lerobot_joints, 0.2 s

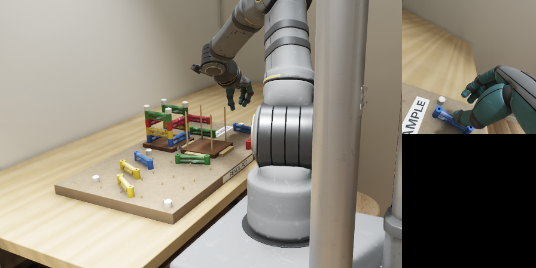R joints 72 29 34 101 -86 48 128, 377 -441 913, 23 -28 -93, -32 -93 20, 23, tips 13 22 105, 18 57 105, 4 57 105. Torso joints 477. Base. Camera -195 656 1230, 51 -80 -31, -85 -52 -5
{"j1.pos": 72.4, "j2.pos": 29.4, "j3.pos": 34.4, "j4.pos": 101.1, "j5.pos": -86.2, "j6.pos": 47.8, "j7.pos": 127.5, "grip.pos": 28, "thumb_x.pos": 12.5, "thumb_y.pos": 21.8, "thumb_z.pos": 104.7, "index_x.pos": 17.8, "index_y.pos": 57.1, "index_z.pos": 105.4, "middle_x.pos": 3.5, "middle_y.pos": 57.2, "middle_z.pos": 105.2, "t1.pos": 476.7, "forward.pos": 0.0, "left.pos": 0.0, "turn_left.pos": 0.0}

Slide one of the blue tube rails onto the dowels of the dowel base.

{"j1.pos": 74.6, "j2.pos": 38.6, "j3.pos": 37.3, "j4.pos": 86.9, "j5.pos": -70.7, "j6.pos": 53.0, "j7.pos": 101.7, "grip.pos": 29, "thumb_x.pos": 12.7, "thumb_y.pos": 21.5, "thumb_z.pos": 104.7, "index_x.pos": 17.7, "index_y.pos": 57.4, "index_z.pos": 105.4, "middle_x.pos": 3.6, "middle_y.pos": 57.4, "middle_z.pos": 105.2, "t1.pos": 476.6, "forward.pos": 0.1, "left.pos": 0.1, "turn_left.pos": 0.0}
